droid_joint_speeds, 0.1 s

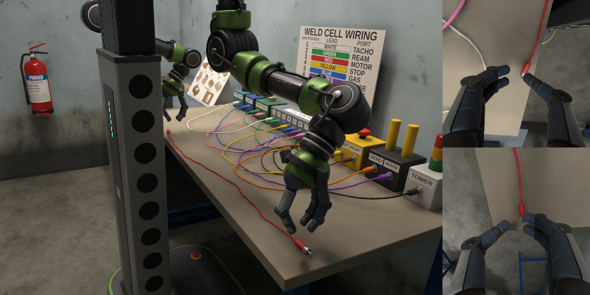R joints 84 -3 88 -39 -92 -79, 48 -567 67, 0 0 -100, 100 -5 0, 21, tips 0 -19 146, 12 19 147, -12 19 147. L joints -4 -42 114 0 -112 0, 101 222 67, 0 0 -100, -100 6 0, 22, tips 0 20 145, 12 -19 147, -12 -19 147. Torso joints 813. Base. Camera -358 -962 436, 46 81 -37, 87 -49 2

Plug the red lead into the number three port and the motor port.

[0.00, 0.00, 0.00, 0.00, 0.00, 0.00, 0.83, 0.000, 0.000, 0.000, 0.000, 0.000, 0.000, 0.000, 0.000, 0.000, 0.00, 0.00, 0.00, 0.00, 0.00, 0.00, 0.83, 0.000, 0.000, 0.000, 0.000, 0.000, 0.000, 0.000, 0.000, 0.000, 0.000, -0.011, 0.019, 0.12]
